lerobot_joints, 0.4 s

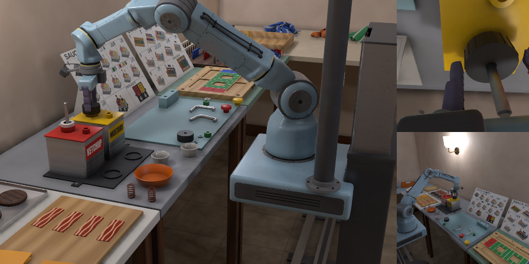R joints -26 49 -36 75 8 77 130, 668 77 158, 0 0 -100, -28 96 0, 63. Torso joints 513. Base. Camera -178 1432 688, 32 -87 -38, -94 -34 -1
{"j1.pos": -26.3, "j2.pos": 49.3, "j3.pos": -36.0, "j4.pos": 75.1, "j5.pos": 8.0, "j6.pos": 76.7, "j7.pos": 129.7, "grip.pos": 88, "t1.pos": 512.8, "forward.pos": 0.0, "left.pos": 0.0, "turn_left.pos": 0.0}

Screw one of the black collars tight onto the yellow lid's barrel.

{"j1.pos": -19.2, "j2.pos": 49.4, "j3.pos": -21.4, "j4.pos": 68.5, "j5.pos": -3.7, "j6.pos": 77.1, "j7.pos": 86.7, "grip.pos": 88, "t1.pos": 512.8, "forward.pos": 0.0, "left.pos": -0.2, "turn_left.pos": 0.0}
